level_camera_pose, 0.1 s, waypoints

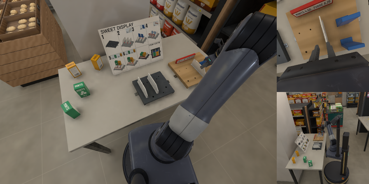R 431 548 534, -13 95 28, 91 1 41, 26. Base. Head -9 58. Camera 1505, 0 85 52, 100 0 0
R608637383487595528591501541026 B500500500 E500500

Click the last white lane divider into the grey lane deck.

R611639384487595529591500542026 E499500
